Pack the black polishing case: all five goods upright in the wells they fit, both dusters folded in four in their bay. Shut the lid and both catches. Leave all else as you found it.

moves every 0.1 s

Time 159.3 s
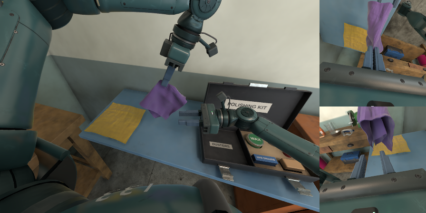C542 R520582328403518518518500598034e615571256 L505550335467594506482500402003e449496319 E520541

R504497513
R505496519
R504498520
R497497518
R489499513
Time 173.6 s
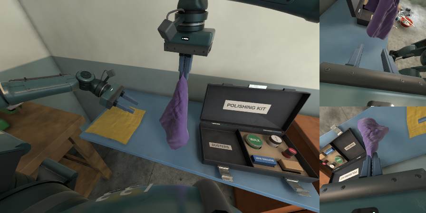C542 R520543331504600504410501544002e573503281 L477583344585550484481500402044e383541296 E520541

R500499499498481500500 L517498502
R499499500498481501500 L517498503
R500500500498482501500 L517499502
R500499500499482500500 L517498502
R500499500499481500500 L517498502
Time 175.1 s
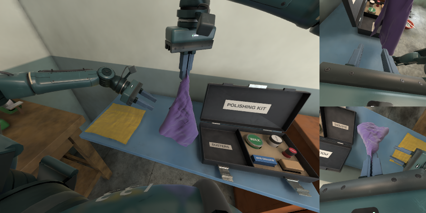C542 R520542331501600500404501470002e573507283 L496581346585550484481500402044e393538308 E520541

hold
hold
hold
hold
hold
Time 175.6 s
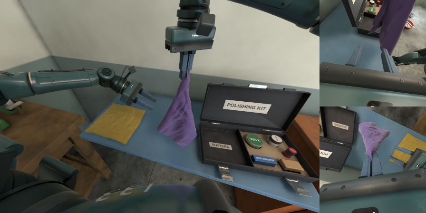C542 R520542331501600500404500470002e573507283 L496581346585550484481500402044e393538308 E520541

hold
hold
hold
hold
hold
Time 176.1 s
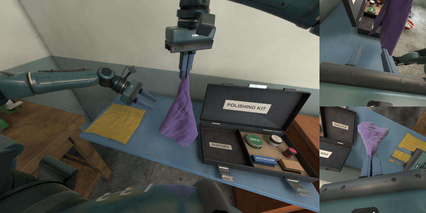C542 R520542331501600500404500470002e573507283 L496581346585550484481500402044e393538308 E520541

hold
hold
hold
hold
hold
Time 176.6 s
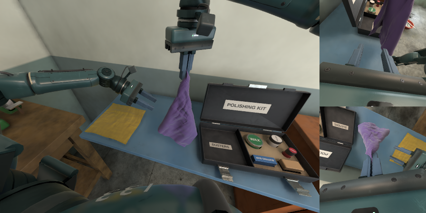C542 R520542331501600500404500470002e573507283 L496581346585550484481500402044e393538308 E520541

hold
hold
hold
hold
hold
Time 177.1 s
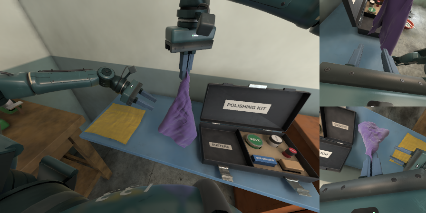C542 R520542331501600500404500470002e573507283 L496581346585550484481500402044e393538308 E520541

hold
hold
hold
hold
hold
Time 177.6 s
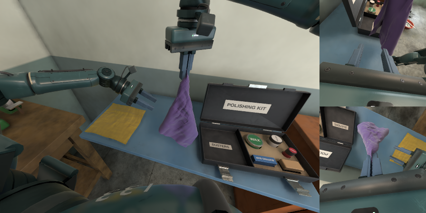C542 R520542331501600500404500470002e573507283 L496581346585550484481500402044e393538308 E520541

hold
hold
hold
L507501499500500499490
L516503498500500498500
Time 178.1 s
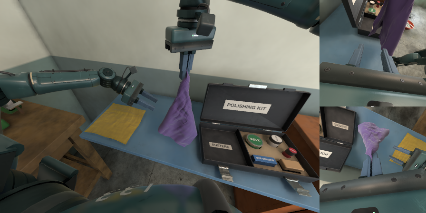C542 R520542331501600500404501470002e573507283 L498581346585549484481500402038e393538308 E520541

L523505496499500498500
L527505495499500498500e512507513
Re500501501 L525506495500500498500e512511511
L521507496
L518507497
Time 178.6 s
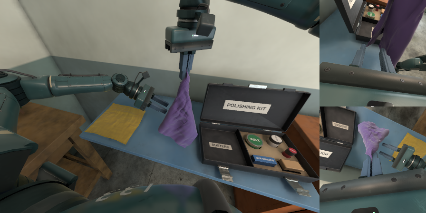C542 R520542331501600500404501470002e573507283 L511584343587547483481500402034e399542314 E520541

L518508497
L516508497
L513506498
L507503499
hold
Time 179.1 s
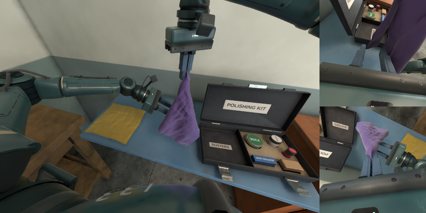C542 R520542331501600500404500470002e573507283 L517587342587547483481500402034e404544318 E520541

hold
hold
L500500500500500500490
L500500500500500500490
L500500500500500500471
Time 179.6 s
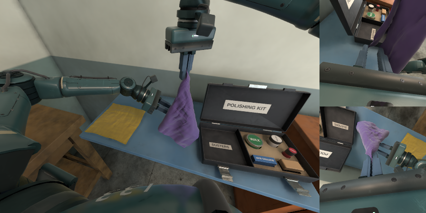C542 R520542331501600500404500470002e573507283 L517587342587547483481500402023e404544318 E520541

hold
hold
hold
hold
hold
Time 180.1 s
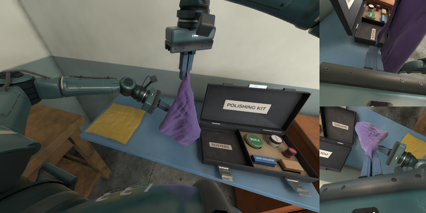C542 R520542331501600500404500470002e573507283 L517587342587547483481500402000e404544318 E520541

hold
L496498502500500500540
L492496503500500500540
L488494504500499500540
L486493505500500500540
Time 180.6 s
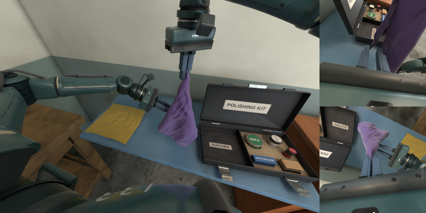C542 R520542331501600500404500470002e573507283 L513586343587547484482500402022e402543317 E520541

L485493506500500500537
L486493506
L489494504
L492496503
L496498501
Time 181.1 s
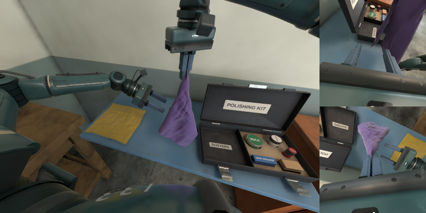C542 R520542331501600500404500470002e573507283 L507583346587547484482500402054e398543313 E520541

hold
L500500500
hold
hold
hold
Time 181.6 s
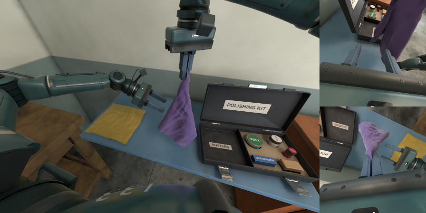C542 R520542331501600500404500470002e573507283 L507583346587547484482500402054e398543313 E520541

L500500500
hold
hold
hold
hold
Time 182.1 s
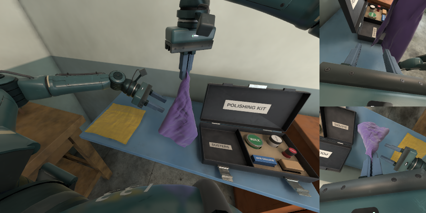C542 R520542331501600500404500470002e573507283 L507583346587547484482500402054e398543313 E520541

hold
hold
hold
hold
hold
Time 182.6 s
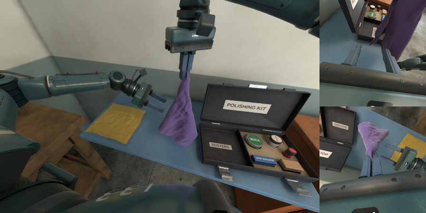C542 R520542331501600500404500470002e573507283 L507583346587547484482500402054e398543313 E520541

hold
hold
hold
hold
hold
L502500500500505500490
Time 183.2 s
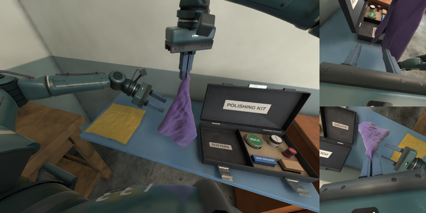C542 R520542331501600500404500470002e573507283 L507583346587547483481500402054e398543313 E520541

L505500501500511500500
L507501502500515500500
L507502502500516500500e521510515
L506500501500517500500e525513516
L506501501500517500500e526513515
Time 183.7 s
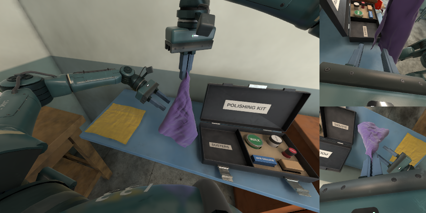C542 R520543331501600500405501470002e573507283 L510583346579547459454500411044e408547321 E520541

L509503500500515500500e527511514
L512506497500512500500e525511512
L513506493500507500500e517511507
L513508491
L513507491
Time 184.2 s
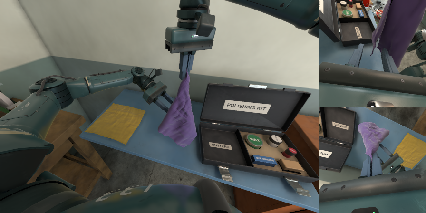C542 R520542331501600500404500470002e573507283 L517586344572547448442500419044e419553325 E520541

L511506493500500500500
L506504496
hold
hold
L500500500
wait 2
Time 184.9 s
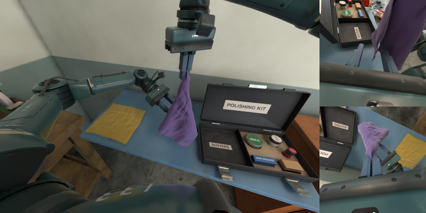C542 R520542331501600500404500470002e573507283 L519588342572547448442500419044e420554326 E520541

L500500500500500500460
L500500500500500500460
L500500500500500500460
hold
hold
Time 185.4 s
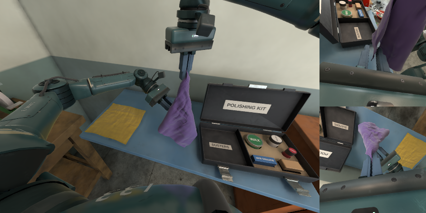C542 R520542331501600500404500470002e573507283 L519588342572547448442500419013e420554326 E520541

hold
hold
hold
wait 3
B501501500
B505505502
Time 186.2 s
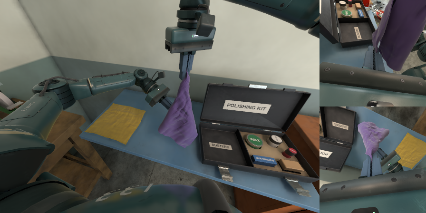C542 R520542331501600500404500470002e573507283 L519587342572547448442500419002e420554326 E520541

B513513504
B521521507
B527528509
B530531510
B530530510
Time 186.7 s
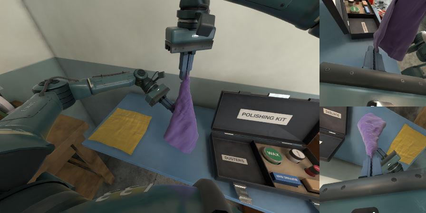C542 R520542331501600500404501470002e575507280 L519588342572547448442500419002e421554324 E520541

B526526509
B520519506
B511511503
hold
hold
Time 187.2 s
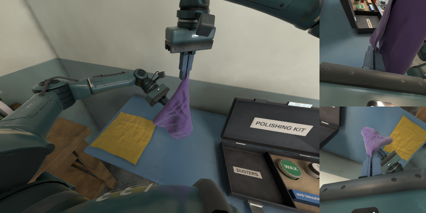C542 R520543331501600499404501470002e573507283 L519588342572546448442500419002e420554326 E520541

hold
hold
hold
hold
hold
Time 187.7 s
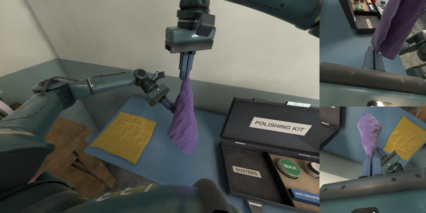C542 R520542331501600500404500470002e573507283 L519588342572547448442500419002e420554326 E520541

R504501496 L507498500503504503500
R509502492 L515496499507507506500
R516504487 L522494499510510508500
R519505483 L523494499511511509500
R520505481 L523493500511512510500
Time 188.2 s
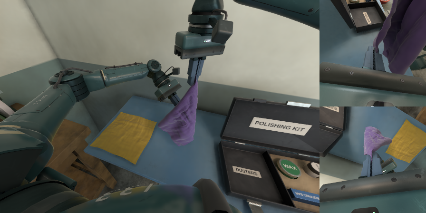C542 R527544325501600500404501470002e582508281 L528585342557562446429503429002e432549330 E520541

R520504480e528501488 L523493500511512510500
R521505480500501501500e528501487 L524493499511512510500
R521506480e527502486 L524492499512512509500
R520507480 L523491500513512509500
R519508480 L522489500513511509500e543476497
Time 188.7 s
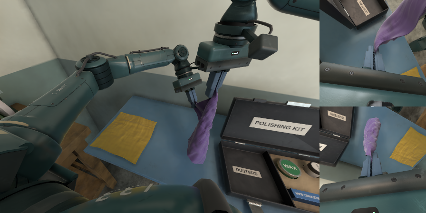C542 R538547314500600501404500471002e597509274 L540580341532581452415502447002e454538333 E520541

R517509479499499500500 L522487499513511508500e539475493
R516510479 L522486498514511507500
R515511479 L522485498514511507500
R515512478500499500500 L521483498514510506500
R514513478 L521481497515510505500
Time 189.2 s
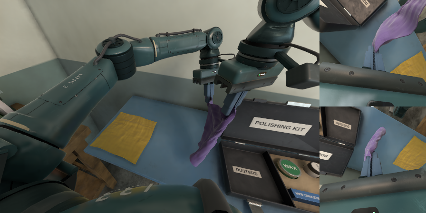C542 R546553303500600500405500470002e608513266 L552572340513594470406502466002e475527327 E520541

R513514478500499500500 L521481497515511505500
R512514479499498500500 L520481497515511505500
R512513480e515505484 L520481498515510505500
R509509485 L517483498513508504500
R506506489 L514487498510506503500
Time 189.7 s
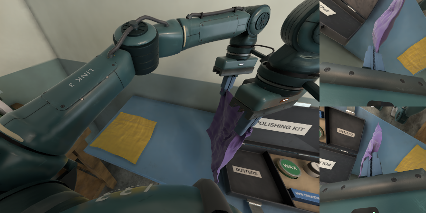C542 R552560293500600500405500469002e616517258 L562562339502600494401500483002e490518317 E520541

R503503495 L507493500505504502500
L502498501
hold
hold
L500500499
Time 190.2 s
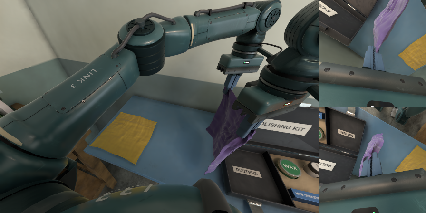C542 R552560292500600500405500469002e618517257 L563561339500600496401500485002e494517314 E520541

hold
hold
hold
hold
hold
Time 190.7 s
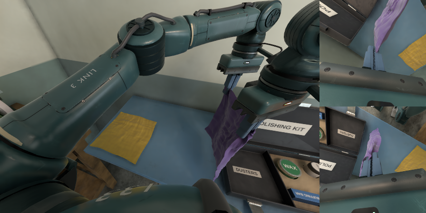C542 R552560292500600500405500469002e617517257 L563561339500600496401500485002e494517314 E520541

hold
hold
hold
hold
hold
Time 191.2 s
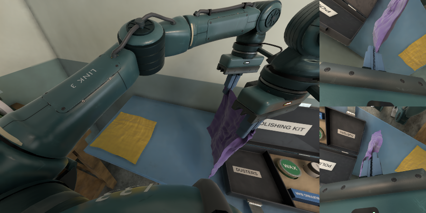C542 R552560292500600500405500469002e617517257 L563561339500600496401500485002e494517314 E520541

hold
hold
hold
hold
hold
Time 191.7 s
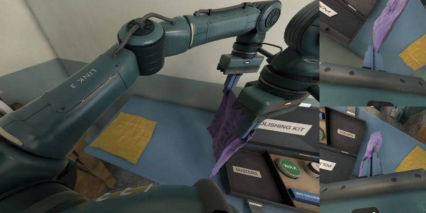C542 R552560292500600500405500469002e617517257 L563561339500600496401500485002e494517314 E520541

hold
hold
hold
hold
hold
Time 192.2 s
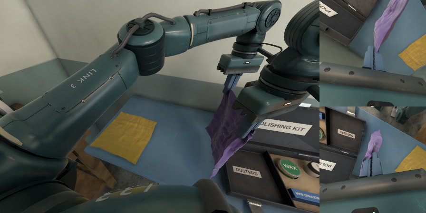C542 R552560292500600500405500469002e617517257 L563561339500600496401500485002e494517314 E520541

hold
hold
hold
hold
hold
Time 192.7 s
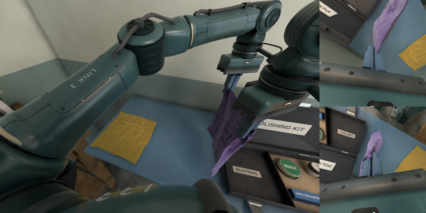C542 R552560292500600500405500469002e617517257 L563561339500600496401500485002e494517314 E520541

hold
hold
hold
R492500501 L492500502
R483500503 L483500503e478491511
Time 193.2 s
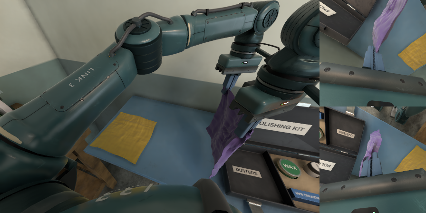C542 R550560292500600500405500469002e616517258 L561561339500600496401500485002e492517316 E520541

R471501506501499500500 L471500506e465490517
R462501507 L462501507
R457501508 L458501507500500500500
R455501508500500500500 L456501508
R455501508e462491525 L455501508500500500500e454496511
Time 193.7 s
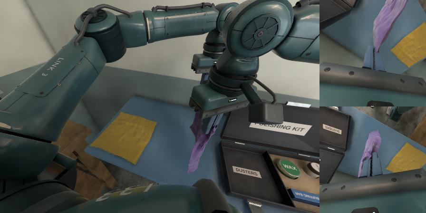C542 R529561296500600500405500468002e602514272 L541562343501600497401500485002e470514325 E520541

R455501508e461491522 L455501508e455496508
R455501508e460493520 L455500508e456499505
R456501508e459496518 L456501508e457501503
R456501508e458497516 L456501508e458502501
R456501508e458497513 L456500508e459502499
